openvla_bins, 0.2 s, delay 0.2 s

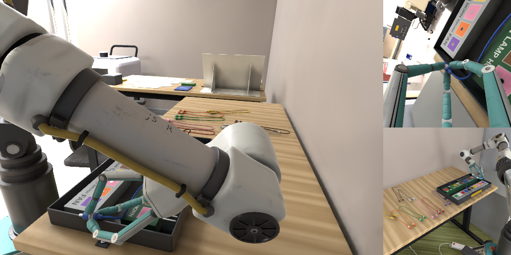R -173 158 406, -84 40 37, 49 85 19, 10, tips 0 -12 199, 10 5 199, -10 5 199. Base. Camera 346, 2 -93 -36

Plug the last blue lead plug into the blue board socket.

128 122 126 127 128 128 0 128 131 127 124 125 126 133 125 126 128 128 128
